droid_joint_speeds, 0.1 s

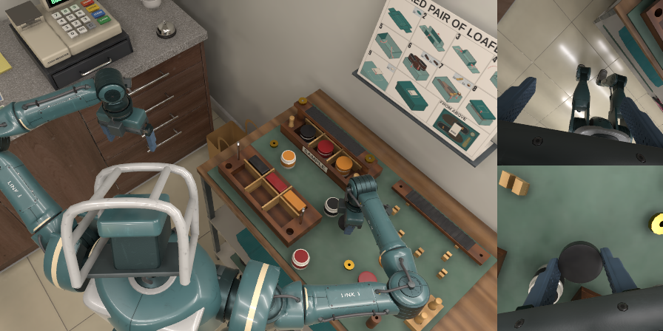R joints 93 73 -100 102 -91 83 -70, 430 -397 68, 0 -1 -100, -99 -15 0, 53. L joints 149 48 -117 109 131 -98 54, 356 216 344, 0 0 -100, 0 -100 0, 110. Torso joints 388. Base. Camera -206 -276 1254, 53 16 -83, 28 -96 0

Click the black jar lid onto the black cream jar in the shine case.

[0.35, -0.36, -0.13, -0.27, 0.20, 0.14, -0.68, 0.61, 0.04, -0.03, 0.03, -0.07, 0.05, -0.07, -0.01, 0.00, -0.030, 0.000, 0.000, 0.00]
